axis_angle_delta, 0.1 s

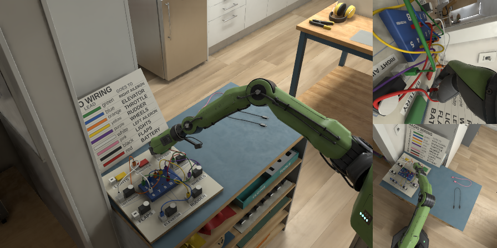R 565 -657 936, 21 -64 -74, 96 29 2, 0, tips 14 36 125, 17 58 126, 7 45 62, -10 43 56. Base. Camera 764 335 1941, -24 -71 -66, -93 36 -4

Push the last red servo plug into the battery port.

position: -0.1 0.0 -0.2; rotation: 0.50 -0.53 0.69 0.2; gripper: 0.0; thumb: 0.3 2.2 -0.8; index: 0.2 -2.2 -0.9; ring: 0.0 0.0 0.1
base: 0.0 0.0 0.0
